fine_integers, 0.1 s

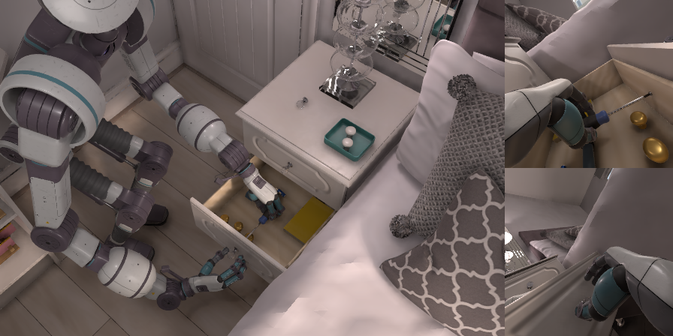R 510 -181 377, 46 89 0, 82 -43 38, 55, tips 26 16 154, 34 91 155, 9 91 154. L 589 23 374, 23 -11 -97, -88 39 -26, 25, tips 21 -34 153, 33 -77 154, 9 -80 154. Base. Camera 793 -896 2018, -15 55 -82, 97 23 -3
50986,-18074,37656,-14299,-13089,-18155,5497,2646,1608,15405,3383,9148,15465,855,9142,15443,58908,2267,37402,-16287,25075,-3339,2474,2127,-3359,15304,3350,-7742,15439,904,-8003,15406,0,0,0

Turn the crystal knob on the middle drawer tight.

51703,-18485,38359,-14303,-13056,-18165,4555,2646,2608,15305,3422,9204,15436,852,9206,15424,58865,2100,37446,-16297,25078,-3370,1007,2624,-7263,13797,3112,-6051,14839,790,-6220,14635,7,-13,-1
